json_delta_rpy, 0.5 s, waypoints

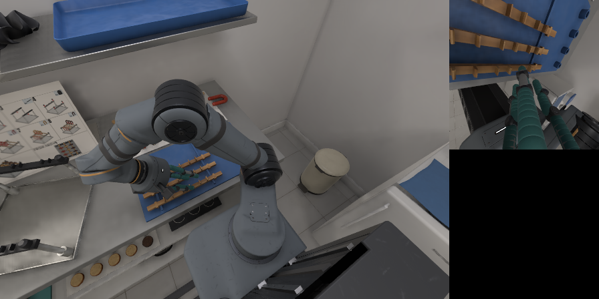R 319 91 83, -1 -59 -81, 87 -41 29, 35. Base. Camera 4 132 668, 51 -30 -81, -50 -87 0

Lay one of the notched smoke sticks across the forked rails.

{"arm": {"position": {"x": 2.5, "y": 7.7, "z": -46.1}, "rotation": {"roll": 0.0, "pitch": -0.2, "yaw": -0.3}}}
